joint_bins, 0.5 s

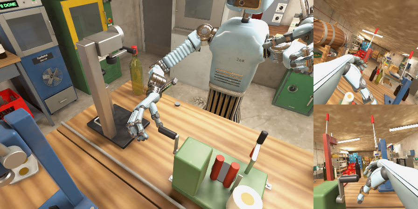R joints 48 40 -28 91 30 -32 72, 722 -67 201, 31 73 -61, 93 -11 34, 79, tips 16 41 128, 25 137 127, 6 137 127, -11 138 122, -28 141 106. L joints 59 72 2 135 54 -90 116, 504 191 469, 54 -72 -44, -83 -54 -13, 108, tips 16 -23 126, 25 -155 127, 7 -155 127, -11 -156 122, -28 -156 103. Torso joints 393. Camera 1044 186 657, -62 -46 -64, -58 81 -2

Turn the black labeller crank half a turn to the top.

90 120 158 194 77 75 155 189 128 128 128 128 128 128 128 128 128 128 128 128 128 128 128 128 128 128 128 128 128 128 255 128 128 128 128 128 128 128 128 128 128 128 128 128 128 128 128
